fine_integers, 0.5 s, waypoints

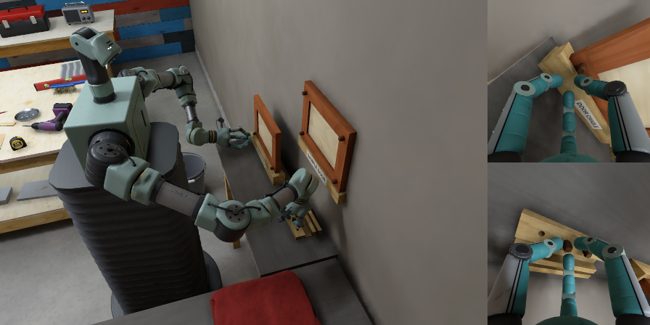R 587 -143 842, -3 24 -97, -15 96 25, 20, tips 0 -18 146, 15 8 147, -16 9 147. L 469 357 849, 95 13 -27, 26 4 96, 19, tips 0 18 147, 16 -9 147, -15 -8 146. Base. Camera 366 -965 1841, 5 76 -65, 99 -11 -5
58679,-14342,84170,2410,-30924,-3871,2000,0,-1820,14643,1522,848,14658,-1592,919,14676,46941,35656,84891,13168,15239,11524,1932,0,1753,14678,1552,-929,14700,-1513,-850,14620,0,0,0

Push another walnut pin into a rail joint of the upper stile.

58626,-14411,84004,2419,-30938,-3870,1065,0,-1320,14643,1122,648,14658,-1092,619,14676,46941,35649,84899,13152,15228,11526,1935,0,1737,14642,1521,-933,14716,-1495,-817,14617,4,-14,-1
